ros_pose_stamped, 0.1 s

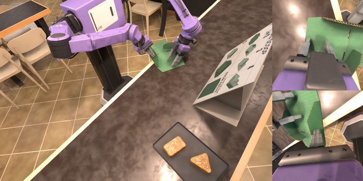R 467 23 43, 25 43 -87, -45 -74 -50, 0. L 587 57 20, -24 -41 -88, -86 51 0, 50. Base. Camera 948 -538 647, -49 38 -78, 74 65 -15
right_pose: {position: {x: 0.4667, y: 0.0230, z: 0.0429}, orientation: {x: -0.932, y: 0.257, z: -0.067, w: 0.248}}
right_gripper: {position: 0.0000}
left_pose: {position: {x: 0.5873, y: 0.0570, z: 0.0196}, orientation: {x: 0.479, y: -0.844, z: 0.121, w: 0.210}}
left_gripper: {position: 0.0497}
base: {forward: 0.0000, left: 0.0000, turn_left: 0.000}

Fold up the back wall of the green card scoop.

right_pose: {position: {x: 0.4812, y: 0.0404, z: 0.0296}, orientation: {x: -0.947, y: 0.260, z: -0.053, w: 0.181}}
left_pose: {position: {x: 0.5865, y: 0.0574, z: 0.0056}, orientation: {x: 0.479, y: -0.844, z: 0.120, w: 0.211}}
left_gripper: {position: 0.0500}
